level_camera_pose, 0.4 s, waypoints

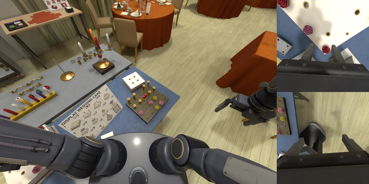R 431 447 168, 0 100 0, 84 0 -55, 110. L -581 663 14, -1 100 0, -11 0 99, 49. Base. Head -1 56. Camera 829, 0 83 56, 100 0 0
R608612292500600500584500445110 L355666253499600500489500599049 B500500500 E500500

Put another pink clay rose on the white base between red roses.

L367646282500600500517500599049
